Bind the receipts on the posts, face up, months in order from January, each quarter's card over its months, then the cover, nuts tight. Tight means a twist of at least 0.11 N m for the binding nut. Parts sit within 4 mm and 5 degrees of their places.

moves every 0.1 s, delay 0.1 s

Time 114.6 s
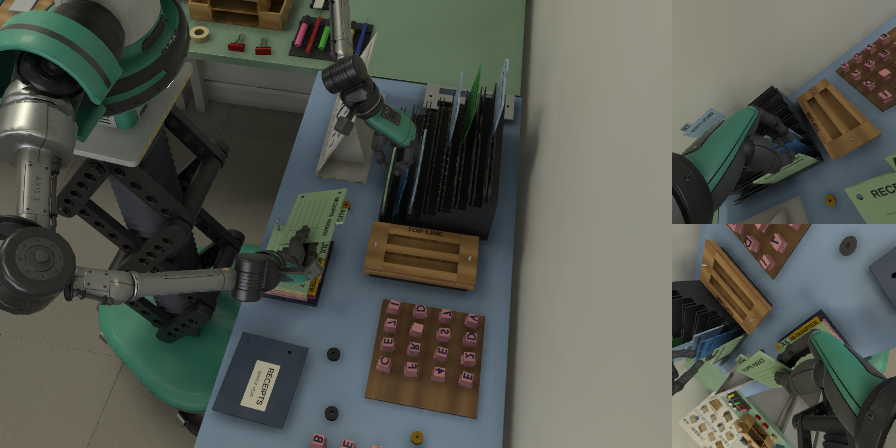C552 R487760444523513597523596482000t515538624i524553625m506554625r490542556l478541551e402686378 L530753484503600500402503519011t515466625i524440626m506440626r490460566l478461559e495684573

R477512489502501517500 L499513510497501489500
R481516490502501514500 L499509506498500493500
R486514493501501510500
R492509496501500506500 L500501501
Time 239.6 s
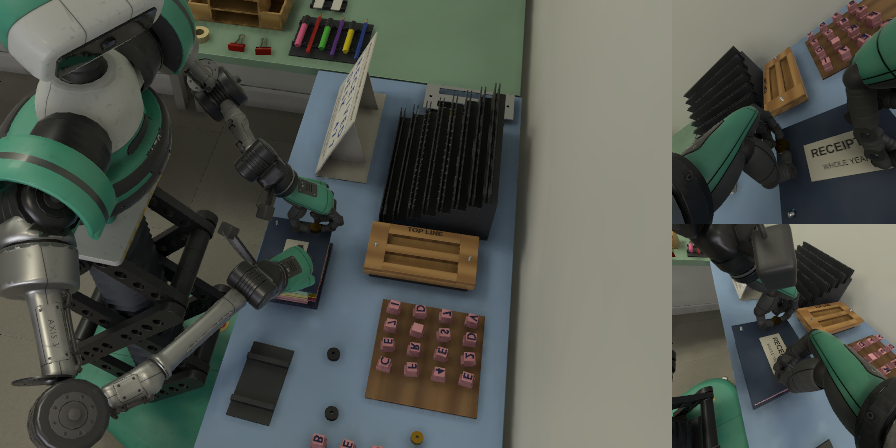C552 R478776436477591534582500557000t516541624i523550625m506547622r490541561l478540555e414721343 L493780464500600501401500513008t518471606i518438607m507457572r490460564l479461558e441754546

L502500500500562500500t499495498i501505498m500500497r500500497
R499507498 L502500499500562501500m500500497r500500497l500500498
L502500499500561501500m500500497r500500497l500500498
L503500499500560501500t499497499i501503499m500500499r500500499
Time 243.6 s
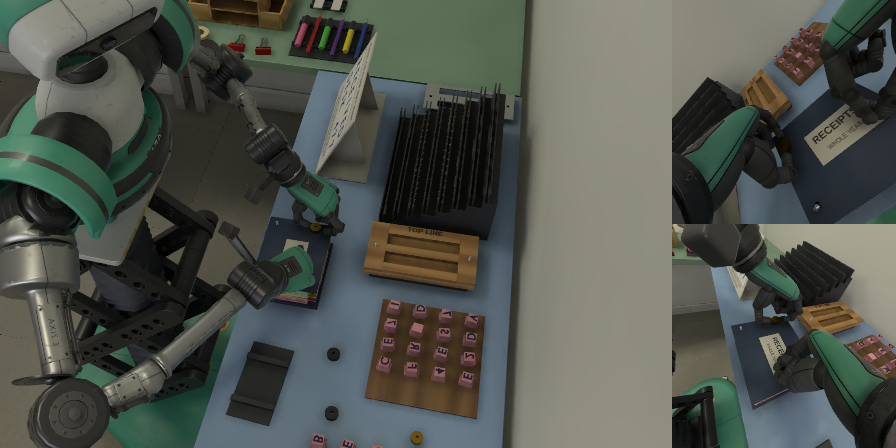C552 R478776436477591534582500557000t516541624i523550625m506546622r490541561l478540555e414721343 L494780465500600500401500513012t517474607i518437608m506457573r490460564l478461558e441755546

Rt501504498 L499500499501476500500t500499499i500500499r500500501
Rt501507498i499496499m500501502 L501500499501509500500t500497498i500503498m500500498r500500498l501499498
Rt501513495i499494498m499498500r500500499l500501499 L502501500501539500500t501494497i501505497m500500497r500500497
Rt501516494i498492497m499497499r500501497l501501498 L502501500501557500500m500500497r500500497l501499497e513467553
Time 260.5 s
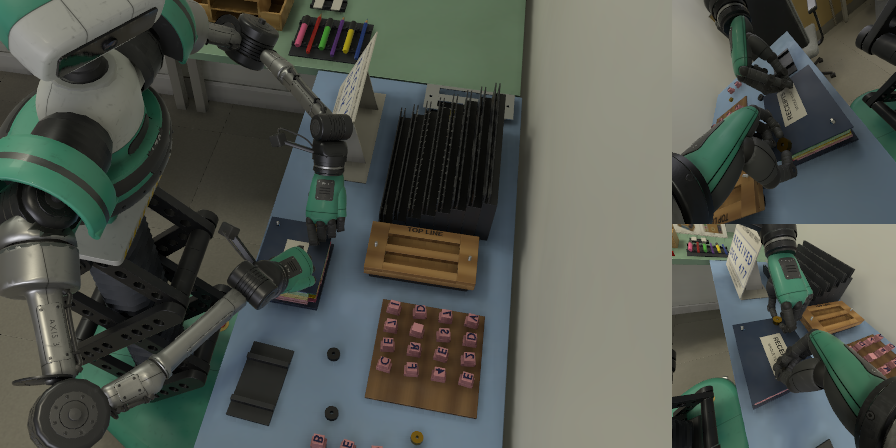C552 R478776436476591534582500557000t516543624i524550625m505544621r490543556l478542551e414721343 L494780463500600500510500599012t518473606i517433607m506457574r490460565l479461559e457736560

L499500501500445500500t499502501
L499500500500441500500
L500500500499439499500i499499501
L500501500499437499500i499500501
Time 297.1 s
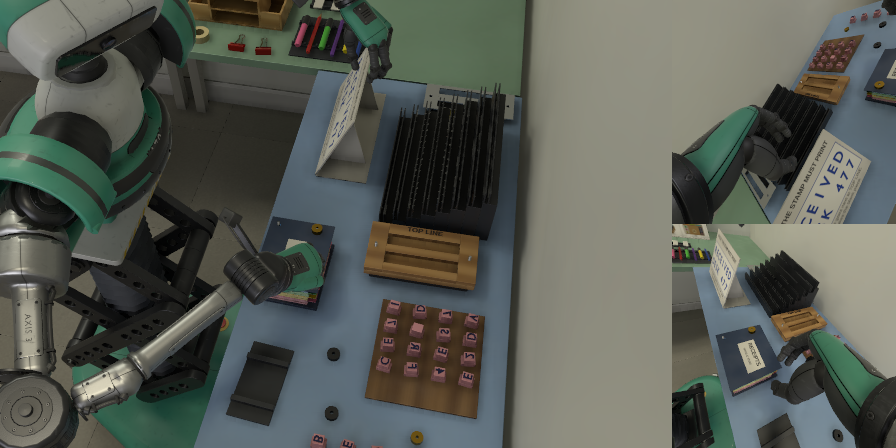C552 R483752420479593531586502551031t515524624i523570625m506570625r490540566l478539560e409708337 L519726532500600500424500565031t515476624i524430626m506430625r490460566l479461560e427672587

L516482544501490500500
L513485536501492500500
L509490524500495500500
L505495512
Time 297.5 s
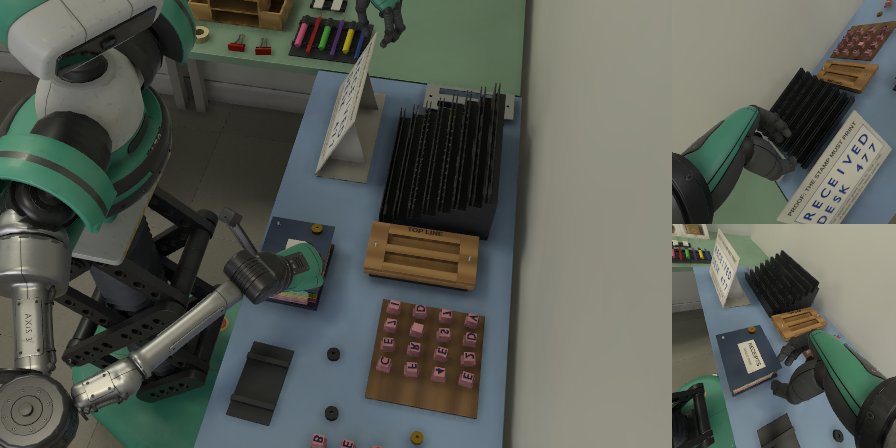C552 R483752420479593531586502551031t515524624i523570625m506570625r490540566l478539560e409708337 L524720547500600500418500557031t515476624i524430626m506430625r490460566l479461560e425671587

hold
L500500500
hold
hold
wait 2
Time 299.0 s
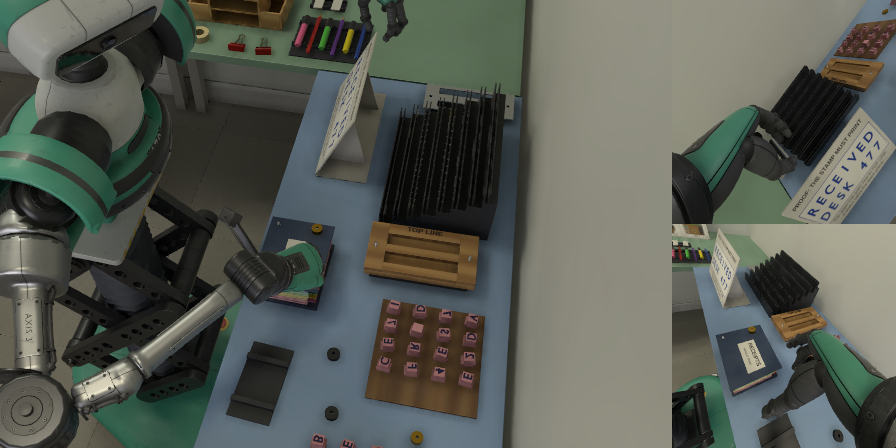C552 R483752420479593531586502551072t515488623i515605624m506544575r490540566l478539560e409708337 L525720548500600500417500556031t515476624i524430626m506430625r490460566l479461560e425672587

hold
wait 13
R506503494498502500500t500507502i499493502
R513506487497504499500t500513502i499488502
R520510479496505499500t500515501i500484499
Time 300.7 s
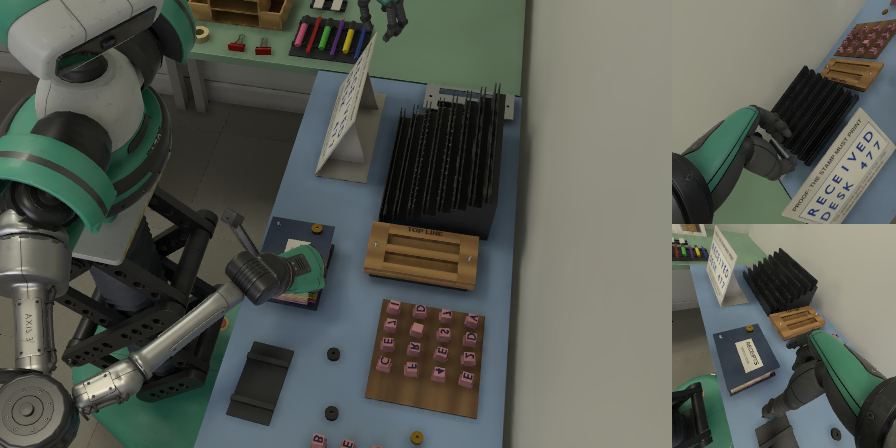C552 R486754418480593530588503548062t515494624i515599625m506544574r490540566l478539560e409708338 L525720548500600500417500556031t515476624i524430626m506430625r490460566l479461560e425672587

R525513473495507498500t500512496i500488495
R528515470494508498500t500510490i500490488
R528515470494508498500t501512483i501489484
R529515470494508498500t501509486i502490488
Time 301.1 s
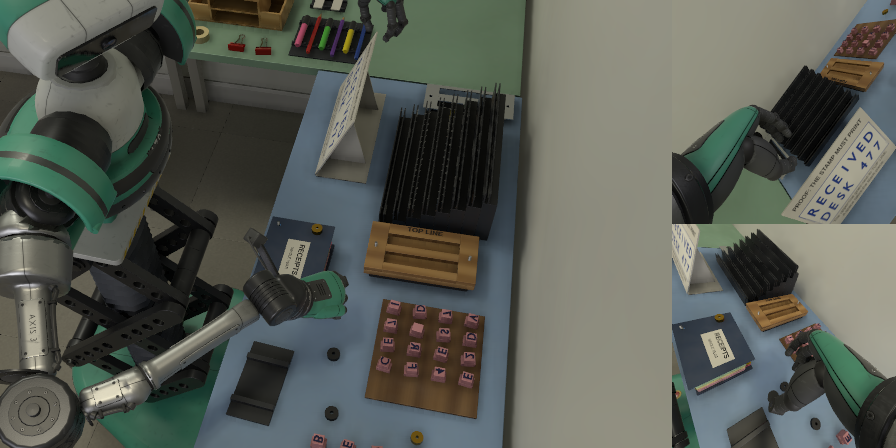C552 R497759406485596524592504539036t516511615i515580613m506544574r490540566l478539560e411709338 L525720548500600500417500556031t515476624i524430626m506430625r490460566l479461560e425672587

R529515469494509497500t501511492i502490495
R529515469494509497500t499502499i500500499
R529515470494508497500t500505499i500497499m500500498r500501499l501500498
R529515470494508498500i500497500m501500500r500501500l501500500
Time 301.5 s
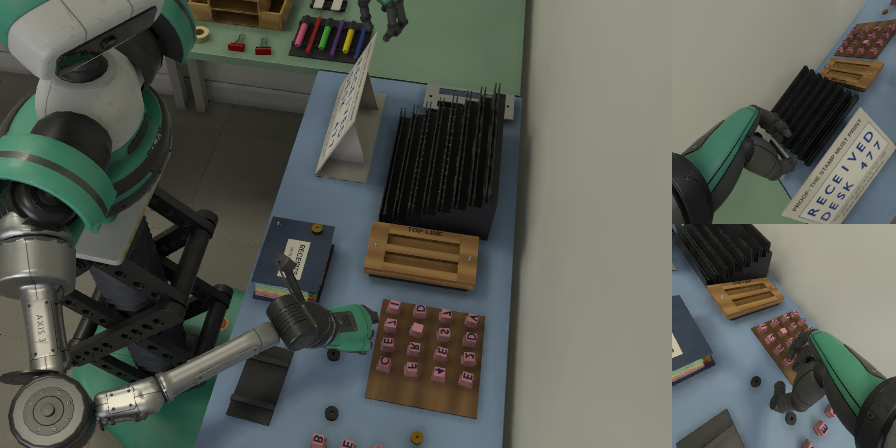C552 R509766393491598518596504527025t516519607i516574608m506544574r490540566l478539559e415712340 L525720548500600500417500556031t515476624i524430626m506430625r490460566l479461560e425672587

R529515470494508498500m500500501
R529515470494509497500t501502500m500500501r500500501
R529515470493509497500t500501500i500497499
R529515470493508498500t500504499i501494498m500500497r500500497l500500498
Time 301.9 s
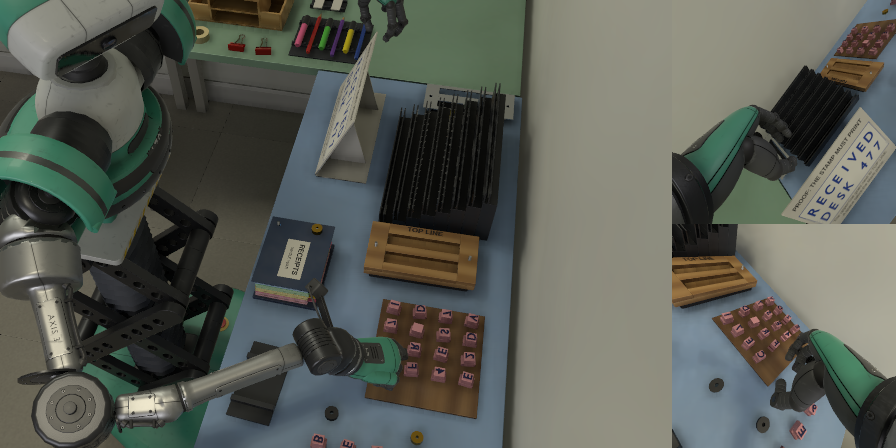C552 R521772380495599511599503515018t517523606i517569608m506543574r490540566l479539560e420715343 L525720548500600500417500556031t515476624i524430626m506430625r490460566l479461560e425672587

R529515470494508498500t500499500i500500499m500500499r500499500l500500499
R529515470494508497500t501500500i499503501m500500501r500500501l500500501
R528516470494508497500i499504501l500500501
R525520474494508498500
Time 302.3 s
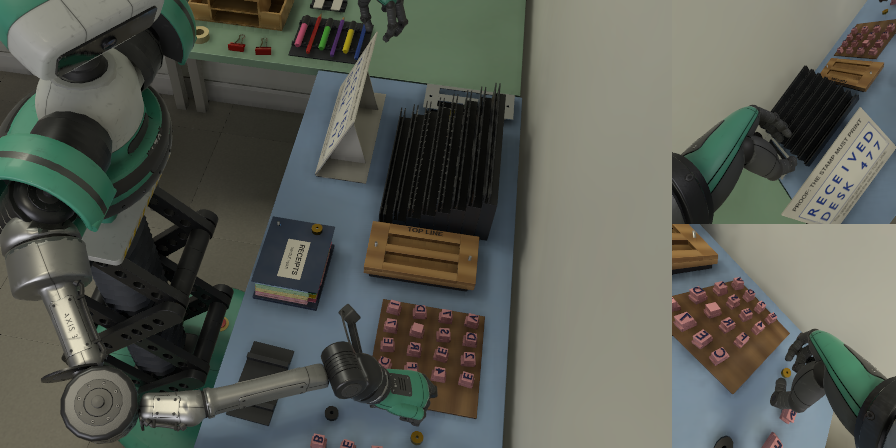C552 R533779367498600503600502504018t517524606i517570608m506543574r490540566l479539560e427718347 L525720548500600500417500556031t515476624i524430626m506430625r490460566l479461560e425672587

R521525479495506498500
R513525488497504498500t499500500
R505522495
R500514499
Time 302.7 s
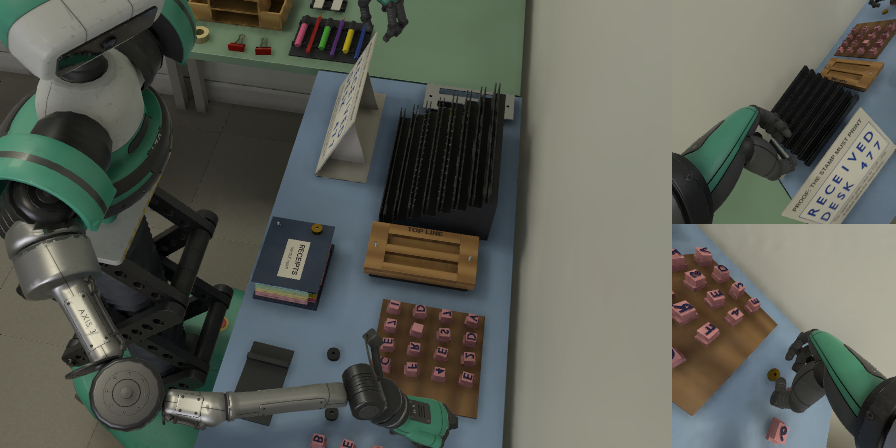C552 R539788361499600499600501497018t517524606i517570608m506544575r490540566l479539560e432722352 L525720548500600500417500556031t515476624i524430626m506430625r490460566l479461560e425672587

R499506500
hold
R500500501
hold
hold
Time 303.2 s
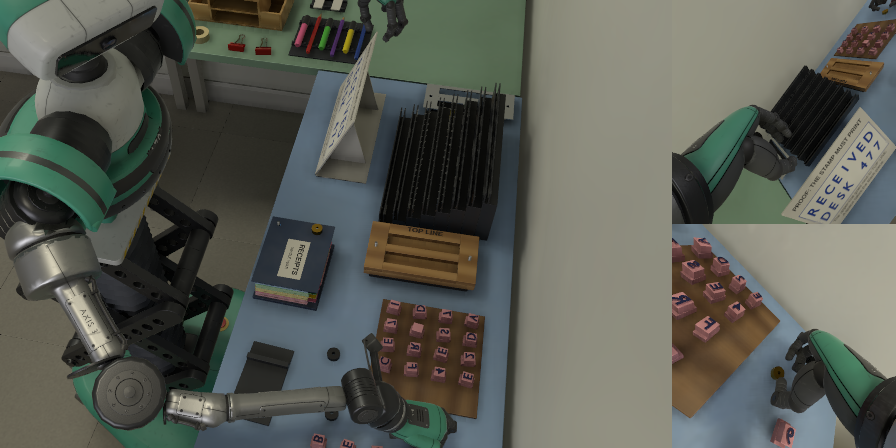C552 R538790361500600499600500497018t517524606i517570608m506544575r490540566l479539560e432723352 L525720548500600500417500556031t515476624i524430626m506430625r490460566l479461560e425672587

R500500500
R500502499501499500500
R499505498
R499508498501499500500
R500509499
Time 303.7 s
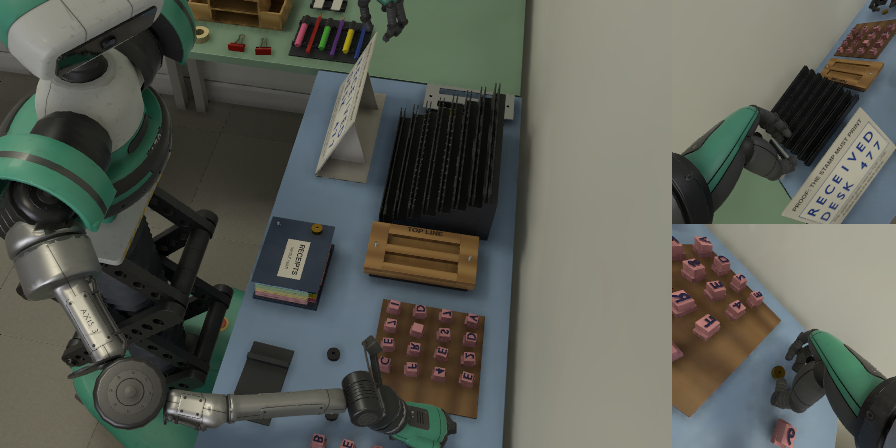C552 R538791360500600500600500498018t517524606i517570608m506544575r490540566l479539560e432723352 L525720548500600500417500556031t515476624i524430626m506430625r490460566l479461560e425672587

R500508500
R500505500
hold
R499501500
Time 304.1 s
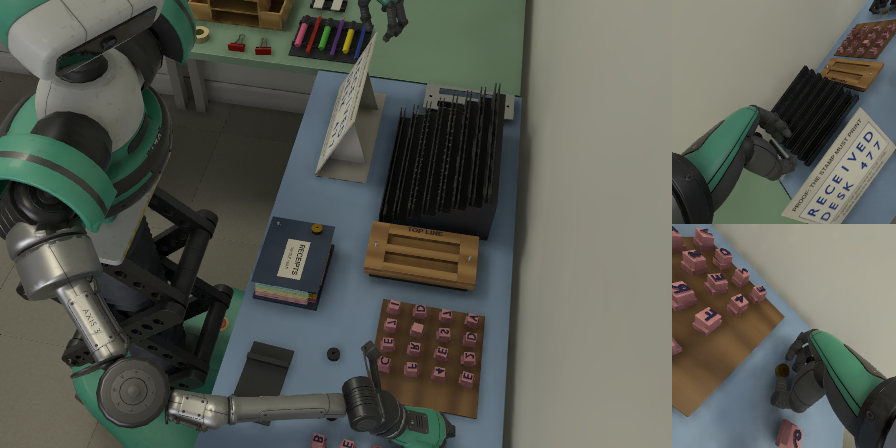C552 R538794360500600500600500499018t517524606i517570608m506544575r490540566l479539560e433724353 L525720548500600500417500556031t515476624i524430626m506430625r490460566l479461560e425672587

R499502500
hold
R500501500
hold
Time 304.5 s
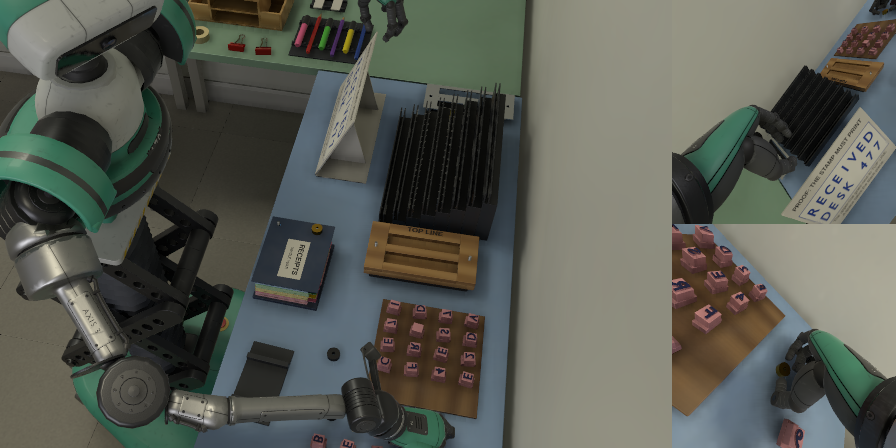C552 R538795360500600500600500499018t517524606i517570608m506544575r490540566l479539560e433724353 L525720548500600500417500556031t515476624i524430626m506430625r490460566l479461560e425672587

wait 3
R500500500
R500501500
R500502500
hold
R499502500
Ri500500501
hold
hold
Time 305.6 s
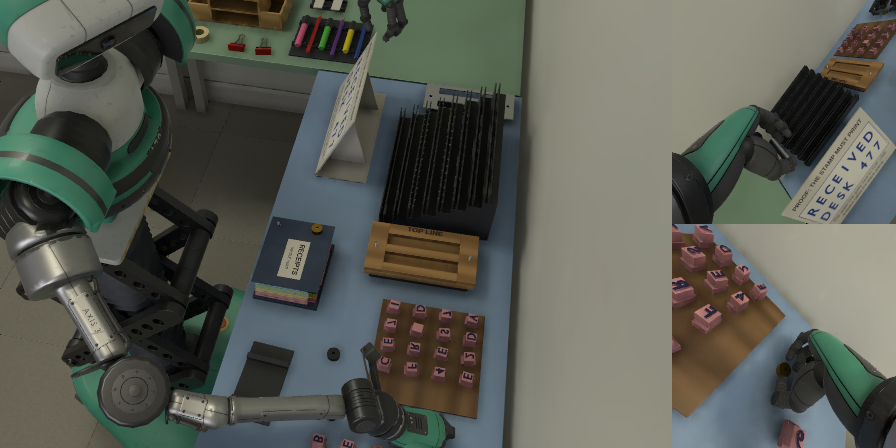C552 R538795360500600500600500499018t517524606i517570607m506544575r490540566l479539560e433725353 L525720548500600500417500556031t515476624i524430626m506430625r490460566l479461560e425672587

Rt501505500i500496501
hold
Ri501496500
Ri500495500
hold
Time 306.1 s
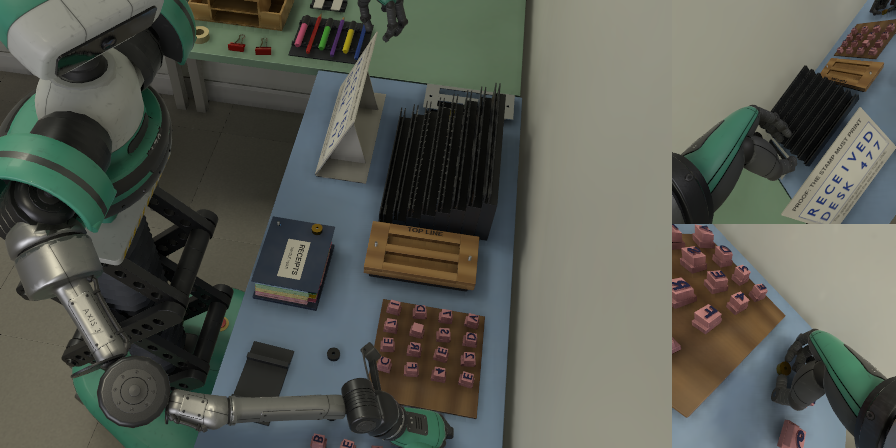C552 R538795360500600500600500499010t517529606i518565607m506543574r490540566l479539560e433725353 L525720548500600500417500556031t515476624i524430626m506430625r490460566l479461560e425672587

R500502500t500502501i500496501
Ri500498501
Rt500499500i500499500
Rt500502498i500498498m500500498r500500498l500500499
Rt501505497i501495497m500500497r500500497l501500497
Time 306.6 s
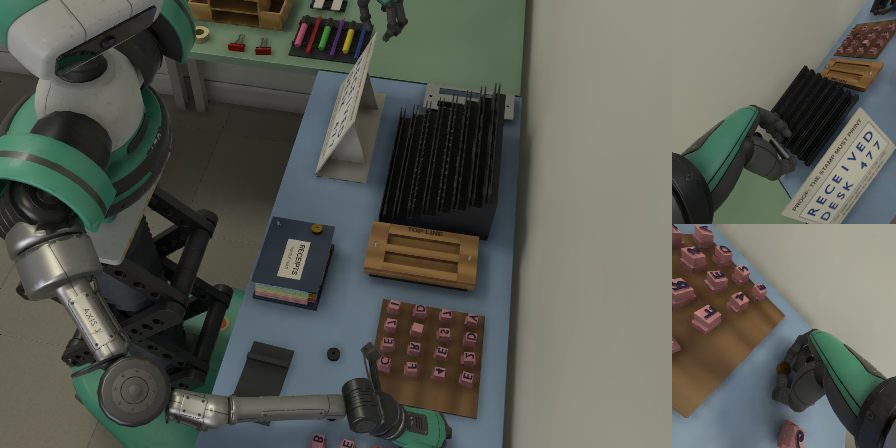C552 R538795360500600500600500499009t517529606i518563607m506543574r490540566l479539560e433725354 L525720548500600500417500556031t515476624i524430626m506430625r490460566l479461560e425672587

Ri501495498m500500497r500500497
Rt500506498i501494498m500500497r500500497l501501497
R499497500i501493498m500500497r500500497
R499489500m500500497r500500497l500500498
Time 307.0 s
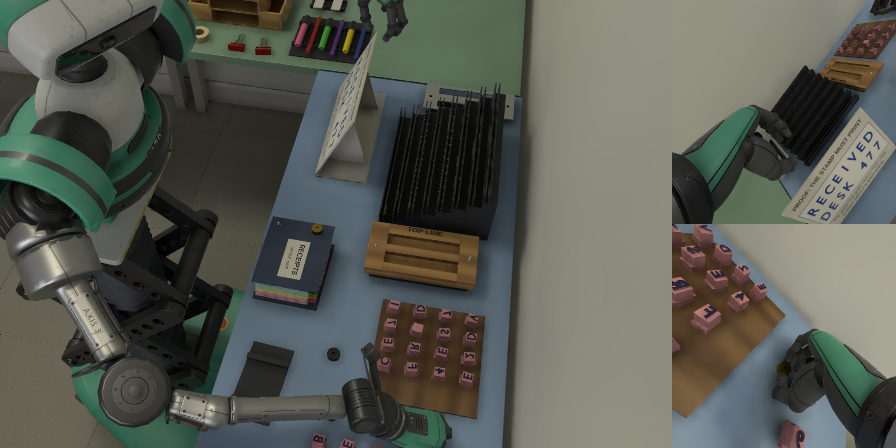C552 R538795360500600500600500499007t518531606i518562607m506544570r490540562l479540556e433724353 L525720548500600500417500556031t515476624i524430626m506430625r490460566l479461560e425672587

R499481501m500500497r500500497l500500498
R499477502
R493477511500498500500m500500497r500501497l500501498
R485480524500495500500
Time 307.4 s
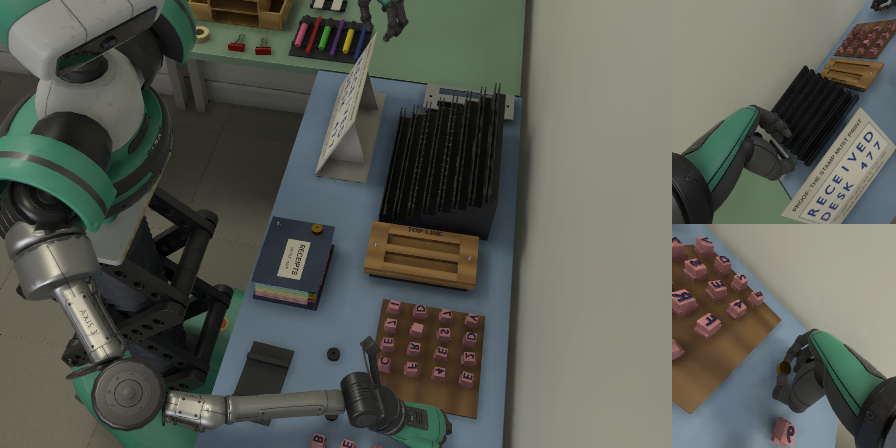C552 R538788361500600500600500499007t518531606i518562607m506544567r490540559l479540554e431721350 L525720548500600500417500556031t515476624i524430626m506430625r490460566l479461560e425672587

R477484536500493501500m500500497l500501498
R473487544500492501500m500501498r499501498
R471488547500491500500
R470489548501491500500
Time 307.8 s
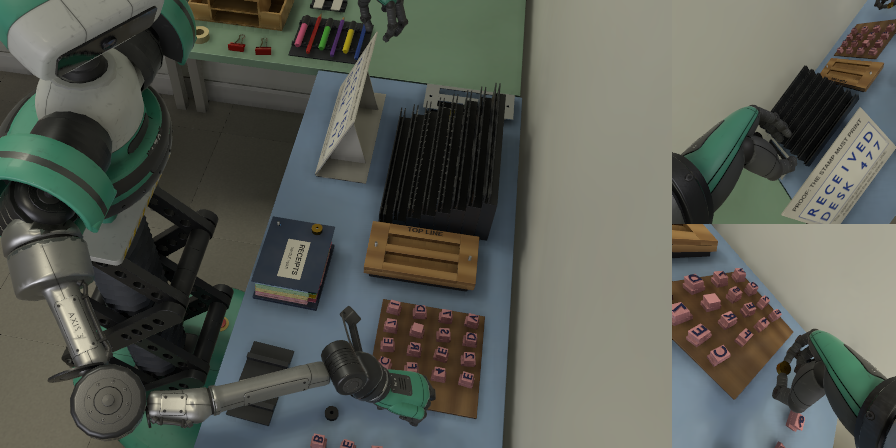C552 R529782376500600499600500509007t518531606i518562607m506544564r490541557l478541552e425720346 L525720548500600500417500556031t515476624i524430626m506430625r490460566l479461560e425672587

R470488548501491501500m500501499r500502499
R470488548501491501500
R470489548500491501500
R470490548500491500500
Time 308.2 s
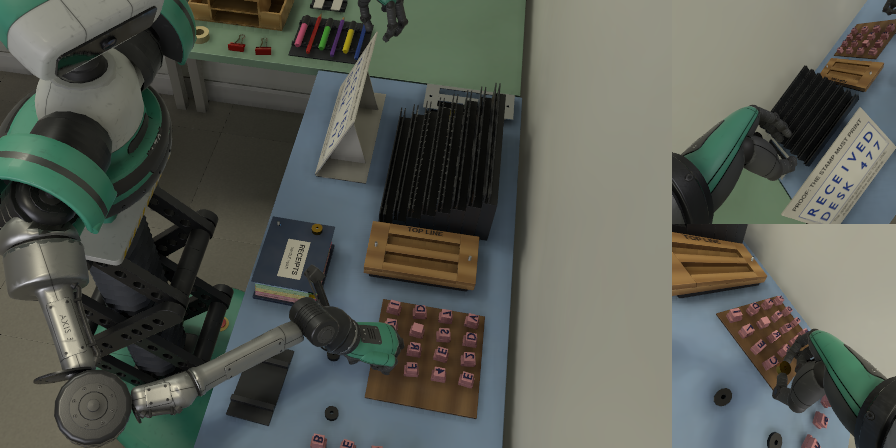C552 R516777396500600500598500521008t518531606i518562607m506545563r490543556l478541551e422719345 L525720548500600500417500556031t515476624i524430626m506430625r490460566l479461560e425672587

R470491548501490500500
R470492548501490501500
R470493548500491501500
R470494549500491500500
